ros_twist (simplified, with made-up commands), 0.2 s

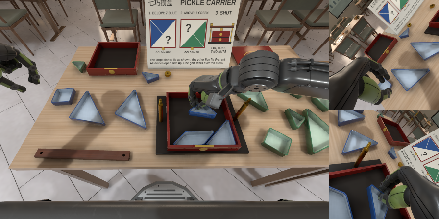R 384 -110 108, -2 -3 -100, 77 64 -3, 0, tips 15 40 125, 23 54 125, 6 53 126, -10 43 55, -22 42 51. L 369 367 225, 0 0 -100, -93 37 0, 19, tips 15 -30 125, 24 -64 126, 7 -64 125, -10 -40 66, -21 -39 59. Base. Head 0 55. Camera 93 1 499, 57 0 -82, 0 -100 0

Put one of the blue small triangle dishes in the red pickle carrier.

right_twist: {linear: {x: -0.085, y: 0.002, z: -0.054}, angular: {x: -0.02, y: 0.00, z: 0.35}}
right_gripper: {position: 0.000}
right_thumb: {thumb_x: 0.000, thumb_y: 0.000, thumb_z: 0.000}
right_index: {index_x: 0.000, index_y: 0.000, index_z: 0.000}
right_middle: {middle_x: 0.000, middle_y: 0.000, middle_z: 0.000}
right_ring: {ring_x: 0.000, ring_y: 0.000, ring_z: 0.000}
right_little: {little_x: 0.000, little_y: 0.000, little_z: 0.000}
left_twist: {linear: {x: -0.002, y: -0.001, z: 0.001}, angular: {x: 0.00, y: 0.00, z: 0.00}}
left_gripper: {position: 0.019}
left_thumb: {thumb_x: 0.000, thumb_y: 0.000, thumb_z: 0.000}
left_index: {index_x: 0.000, index_y: 0.000, index_z: 0.000}
left_middle: {middle_x: 0.000, middle_y: 0.000, middle_z: 0.000}
left_ring: {ring_x: 0.000, ring_y: 0.000, ring_z: 0.000}
left_little: {little_x: 0.000, little_y: 0.000, little_z: 0.000}
cmd_vel: {linear: {x: 0.000, y: 0.000}, angular: {z: 0.00}}
head: {pan: 0.00, tilt: 0.00}
